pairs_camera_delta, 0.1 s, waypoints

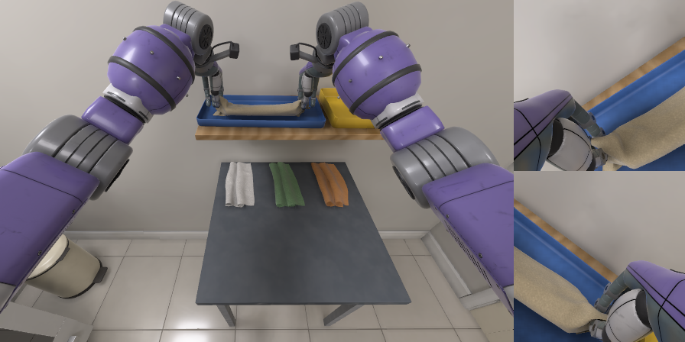R 137 -192 574, 0 72 69, -4 -69 72, 0, tips 17 45 122, 21 59 125, 4 56 124, -13 53 122. L -115 -198 580, 0 72 69, 4 69 -72, 0, tips 15 -47 121, 22 -58 126, 4 -53 123, -12 -51 122. Base. Head 0 45. Camera 632, 0 -71 -70

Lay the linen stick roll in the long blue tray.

R: position x=+0 y=-3 z=+8 rotation rx=-0.5 ry=+0.0 rz=+0.1 thumb thumb_x=+1 thumb_y=+14 thumb_z=-6 index index_x=-1 index_y=-14 index_z=-5 middle middle_x=+0 middle_y=-3 middle_z=-1 ring ring_x=+0 ring_y=+1 ring_z=+0 | L: position x=+0 y=-3 z=+8 rotation rx=-0.6 ry=+0.0 rz=+0.0 thumb thumb_x=+3 thumb_y=-13 thumb_z=-6 index index_x=-2 index_y=+15 index_z=-6 middle middle_x=+0 middle_y=+1 middle_z=-1 ring ring_x=+0 ring_y=-1 ring_z=+0 | base forward=+0 left=+0 turn_left=+0.0 | head pan=+0.0 tilt=-0.5
